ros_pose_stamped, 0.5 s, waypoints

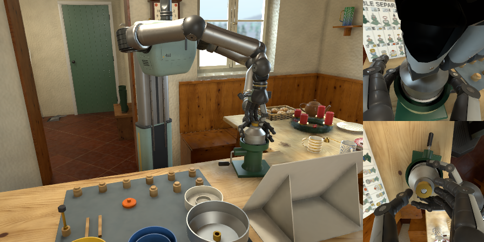R 593 84 240, 1 -3 -100, -92 38 -2, 45, tips 0 -32 145, 23 30 146, 0 31 147, -23 30 147. L 589 86 172, 66 -68 -33, -72 -70 1, 84, tips 0 53 145, 23 -78 145, 0 -49 147, -23 -78 145. Base. Camera 1231 -857 607, -74 60 -31, 63 77 -2
right_pose: {position: {x: 0.5926, y: 0.0845, z: 0.2395}, orientation: {x: 0.555, y: -0.832, z: 0.016, w: 0.006}}
right_gripper: {position: 0.0451}
right_thumb: {thumb_x: 0.0000, thumb_y: -0.0322, thumb_z: 0.1449}
right_index: {index_x: 0.0230, index_y: 0.0300, index_z: 0.1464}
right_middle: {middle_x: 0.0000, middle_y: 0.0306, middle_z: 0.1471}
right_ring: {ring_x: -0.0230, ring_y: 0.0298, ring_z: 0.1466}
left_pose: {position: {x: 0.5885, y: 0.0855, z: 0.1716}, orientation: {x: 0.753, y: -0.316, z: 0.530, w: 0.227}}
left_gripper: {position: 0.0839}
left_thumb: {thumb_x: 0.0000, thumb_y: 0.0525, thumb_z: 0.1451}
left_index: {index_x: 0.0230, index_y: -0.0781, index_z: 0.1447}
left_middle: {middle_x: 0.0000, middle_y: -0.0490, middle_z: 0.1466}
left_ring: {ring_x: -0.0230, ring_y: -0.0777, ring_z: 0.1449}
base: {forward: 0.0000, left: 0.0000, turn_left: 0.000}

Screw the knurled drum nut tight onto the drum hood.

right_pose: {position: {x: 0.5921, y: 0.0844, z: 0.2396}, orientation: {x: 0.894, y: -0.448, z: 0.015, w: 0.015}}
right_gripper: {position: 0.0445}
right_thumb: {thumb_x: 0.0000, thumb_y: -0.0327, thumb_z: 0.1446}
right_index: {index_x: 0.0230, index_y: 0.0301, index_z: 0.1463}
right_middle: {middle_x: 0.0000, middle_y: 0.0309, middle_z: 0.1471}
right_ring: {ring_x: -0.0230, ring_y: 0.0293, ring_z: 0.1465}
left_pose: {position: {x: 0.5879, y: 0.0860, z: 0.1718}, orientation: {x: 0.754, y: -0.316, z: 0.530, w: 0.227}}
left_gripper: {position: 0.0690}
left_thumb: {thumb_x: 0.0000, thumb_y: 0.0290, thumb_z: 0.1438}
left_index: {index_x: 0.0230, index_y: -0.0784, index_z: 0.1446}
left_middle: {middle_x: 0.0000, middle_y: -0.0135, middle_z: 0.1407}
left_ring: {ring_x: -0.0230, ring_y: -0.0778, ring_z: 0.1448}
base: {forward: 0.0001, left: 0.0001, turn_left: 0.000}
